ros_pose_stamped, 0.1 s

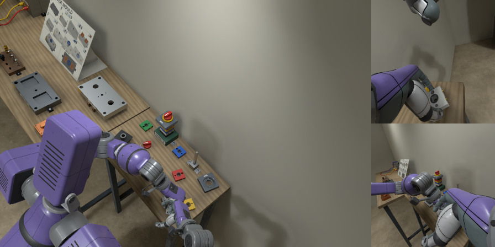R 353 -207 203, -38 54 -75, 82 58 0, 42, tips 15 8 124, 16 86 125, 6 43 74, -10 40 66. L 446 -174 47, -11 -8 -99, -59 81 -1, 27, tips 15 -17 124, 15 -75 125, 6 -44 66, -10 -41 57. Base. Camera 52 -519 1310, 45 40 -80, 75 -66 9
right_pose: {position: {x: 0.3525, y: -0.2068, z: 0.2029}, orientation: {x: -0.430, y: -0.832, z: -0.163, w: 0.310}}
right_gripper: {position: 0.0416}
right_thumb: {thumb_x: 0.0152, thumb_y: 0.0081, thumb_z: 0.1245}
right_index: {index_x: 0.0156, index_y: 0.0859, index_z: 0.1253}
right_middle: {middle_x: 0.0062, middle_y: 0.0434, middle_z: 0.0742}
right_ring: {ring_x: -0.0098, ring_y: 0.0402, ring_z: 0.0660}
left_pose: {position: {x: 0.4461, y: -0.1736, z: 0.0469}, orientation: {x: 0.308, y: -0.949, z: 0.024, w: 0.064}}
left_gripper: {position: 0.0272}
left_thumb: {thumb_x: 0.0153, thumb_y: -0.0171, thumb_z: 0.1242}
left_index: {index_x: 0.0152, index_y: -0.0750, index_z: 0.1254}
left_middle: {middle_x: 0.0063, middle_y: -0.0436, middle_z: 0.0656}
left_ring: {ring_x: -0.0100, ring_y: -0.0413, ring_z: 0.0572}
base: {forward: 0.0000, left: 0.0000, turn_left: 0.000}

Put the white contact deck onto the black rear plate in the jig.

right_pose: {position: {x: 0.3526, y: -0.2065, z: 0.2029}, orientation: {x: -0.430, y: -0.832, z: -0.163, w: 0.310}}
right_gripper: {position: 0.0420}
right_thumb: {thumb_x: 0.0152, thumb_y: 0.0073, thumb_z: 0.1244}
right_index: {index_x: 0.0156, index_y: 0.0860, index_z: 0.1253}
right_middle: {middle_x: 0.0062, middle_y: 0.0437, middle_z: 0.0747}
right_ring: {ring_x: -0.0100, ring_y: 0.0402, ring_z: 0.0665}
left_pose: {position: {x: 0.4461, y: -0.1736, z: 0.0489}, orientation: {x: 0.308, y: -0.949, z: 0.024, w: 0.064}}
left_gripper: {position: 0.0123}
left_thumb: {thumb_x: 0.0161, thumb_y: -0.0294, thumb_z: 0.1223}
left_index: {index_x: 0.0164, index_y: -0.0633, index_z: 0.1235}
left_middle: {middle_x: 0.0063, middle_y: -0.0446, middle_z: 0.0636}
left_ring: {ring_x: -0.0100, ring_y: -0.0414, ring_z: 0.0567}
base: {forward: -0.0002, left: 0.0001, turn_left: 0.000}
